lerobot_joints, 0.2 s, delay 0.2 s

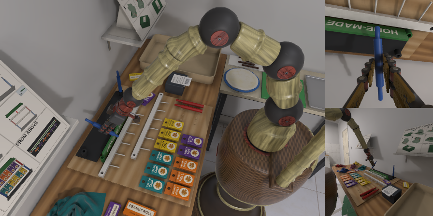R joints -9 22 34 90 1 1 -3, 737 115 930, 54 9 -84, -18 98 -2, 19. Torso joints 256. Base. Camera 321 667 1832, 16 -63 -76, -96 -28 2
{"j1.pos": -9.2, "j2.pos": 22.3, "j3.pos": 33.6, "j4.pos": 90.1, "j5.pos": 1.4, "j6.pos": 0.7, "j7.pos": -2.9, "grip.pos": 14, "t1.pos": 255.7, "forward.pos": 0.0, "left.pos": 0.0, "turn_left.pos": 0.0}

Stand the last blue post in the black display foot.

{"j1.pos": -10.6, "j2.pos": 24.2, "j3.pos": 33.7, "j4.pos": 87.1, "j5.pos": 0.3, "j6.pos": -2.2, "j7.pos": -0.2, "grip.pos": 0, "t1.pos": 255.8, "forward.pos": 0.0, "left.pos": 0.0, "turn_left.pos": 0.0}
